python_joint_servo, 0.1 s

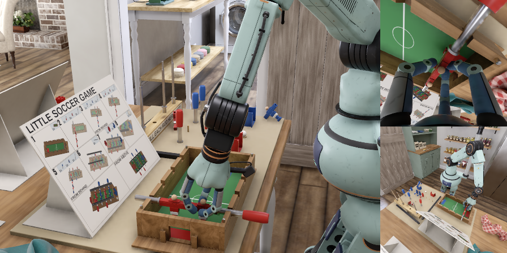R joints -53 44 106 -43 29 5, 352 371 80, 26 -9 -96, 9 99 -7, 17, tips 0 -24 146, 11 8 144, -7 9 146. Torso joints 315. Base. Camera 125 1243 661, 25 -89 -39, -96 -26 -2
arm.servo_j([-0.919, 0.770, 1.845, -0.743, 0.500, 0.082])
arm.gripper.move(0.017)
arm.move_thumb(0.000, -0.024, 0.146)
arm.move_index(0.011, 0.008, 0.144)
arm.move_middle(-0.007, 0.009, 0.146)
torso.move(0.315)
base.move(0.000, 0.000, 0.000)

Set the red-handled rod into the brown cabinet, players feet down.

arm.servo_j([-0.919, 0.770, 1.845, -0.744, 0.500, 0.084])
arm.gripper.move(0.045)
arm.move_thumb(0.000, -0.029, 0.146)
arm.move_index(0.025, 0.015, 0.146)
arm.move_middle(-0.030, 0.017, 0.145)
